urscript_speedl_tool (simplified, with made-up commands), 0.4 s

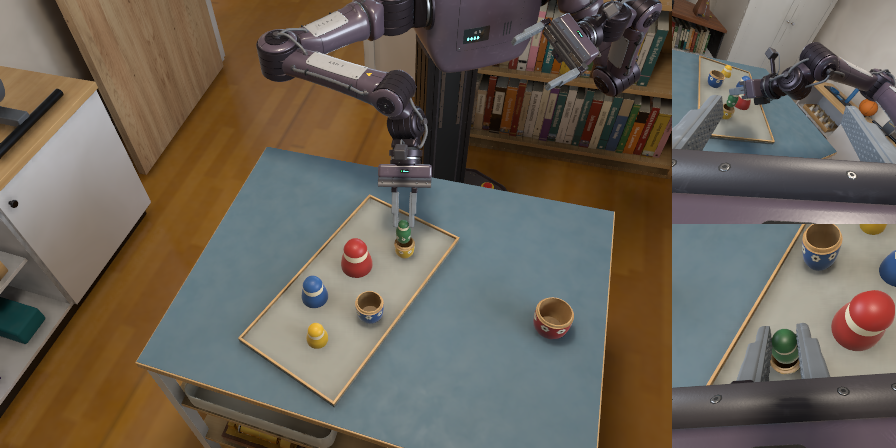R 65 955 797, -8 70 -71, -99 0 11, 22. L 353 742 1033, -87 7 -49, -48 -41 78, 110. Base. Camera 1071, -6 76 64, 100 8 0

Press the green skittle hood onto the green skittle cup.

right: speedl(in_tool([-0.033, -0.006, 0.032, -0.01, -0.02, -0.01]), a=5)
right: rq_move(231)
left: speedl(in_tool([0.000, 0.001, 0.000, 0.00, 0.00, 0.00]), a=5)
left: rq_move(0)
set_base([0.000, 0.000, 0.000])
